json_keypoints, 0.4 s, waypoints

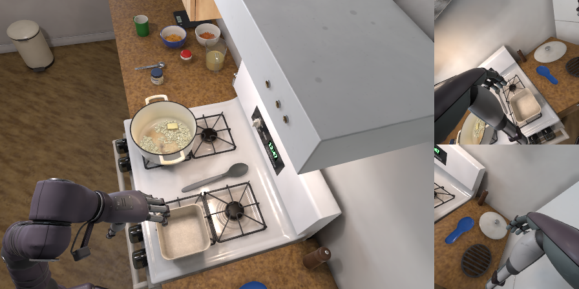R 577 -195 388, 0 0 -100, 100 0 0, 114, tips 15 -24 137, 21 109 141, 4 109 141, -13 110 136, -28 111 118. L 456 195 450, 0 0 -100, -100 0 0, 114, tips 15 24 137, 21 -109 141, 4 -109 140, -13 -110 136, -28 -111 118. Camera 530 -49 1205, 21 48 -85, 95 -29 8
{"right": {"points": [577.5, -194.7, 508.3, 510.2, -194.5, 388.4, 644.4, -194.6, 388.2], "thumb": [15.1, -24.4, 137.4], "index": [21.1, 109.2, 140.6], "middle": [3.9, 109.5, 140.5], "ring": [-12.6, 110.0, 135.9], "little": [-28.1, 111.1, 118.2]}, "left": {"points": [456.0, 195.3, 570.0, 388.7, 195.2, 450.2, 522.9, 195.3, 449.9], "thumb": [15.0, 24.4, 137.4], "index": [21.0, -109.3, 140.6], "middle": [4.0, -109.3, 140.5], "ring": [-12.5, -110.0, 135.9], "little": [-28.0, -111.1, 118.1]}}

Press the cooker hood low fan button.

{"right": {"points": [577.6, -194.3, 551.6, 510.3, -194.3, 431.7, 644.5, -194.2, 431.5]}, "left": {"points": [456.1, 194.6, 614.2, 388.9, 194.6, 494.2, 523.1, 194.6, 494.1]}}
